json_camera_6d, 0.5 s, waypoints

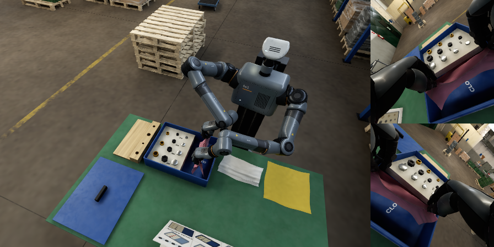R 133 83 1244, -3 65 76, -96 -23 15, 0, tips 17 43 124, 25 58 124, 6 53 126, -13 49 121. L 86 204 1136, -3 66 75, 96 23 -16, 0, tips 17 -47 123, 25 -61 124, 6 -61 124, -13 -57 121. Base. Camera 1985, 3 -65 -76
{"right": {"position": [0.133, 0.083, 1.244], "rotation": [-0.274, 0.721, -0.636, -0.961, -0.229, 0.155], "gripper": 0.000, "thumb": [0.017, 0.043, 0.124], "index": [0.025, 0.058, 0.124], "middle": [0.006, 0.053, 0.126], "ring": [-0.013, 0.049, 0.121]}, "left": {"position": [0.086, 0.204, 1.136], "rotation": [0.273, -0.720, 0.638, 0.961, 0.226, -0.157], "gripper": 0.000, "thumb": [0.017, -0.047, 0.123], "index": [0.025, -0.061, 0.124], "middle": [0.006, -0.061, 0.124], "ring": [-0.013, -0.057, 0.121]}, "base": [0.000, 0.000, 0.000]}

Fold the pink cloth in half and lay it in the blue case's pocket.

{"right": {"position": [0.168, 0.059, 1.198], "rotation": [-0.274, 0.723, -0.635, -0.961, -0.229, 0.154], "gripper": 0.000, "thumb": [0.018, 0.055, 0.120], "index": [0.024, 0.054, 0.123], "middle": [0.006, 0.048, 0.123], "ring": [-0.013, 0.049, 0.121]}, "left": {"position": [0.121, 0.182, 1.090], "rotation": [0.275, -0.721, 0.636, 0.961, 0.225, -0.160], "gripper": 0.000, "thumb": [0.018, -0.053, 0.120], "index": [0.025, -0.058, 0.123], "middle": [0.006, -0.058, 0.124], "ring": [-0.014, -0.057, 0.121]}, "base": [0.000, 0.000, 0.000]}
